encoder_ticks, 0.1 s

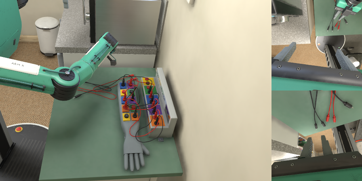R joints 72 -10 -88 68 108 -92 82, 415 212 126, -59 6 -81, -6 -100 -2, 25. L joints 117 77 -79 137 -57 110 -113, 320 329 411, 0 0 -100, 0 -100 0, 110. Torso joints 674. Camera 731 -821 931, -2 74 -67, 99 12 10
2870,1934,1042,2826,3276,1004,2976,25,3379,2926,1151,3611,1399,3296,758,110,674

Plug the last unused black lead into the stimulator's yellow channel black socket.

2795,1922,1046,2784,3312,1003,2962,25,3379,2926,1151,3610,1399,3296,758,110,674
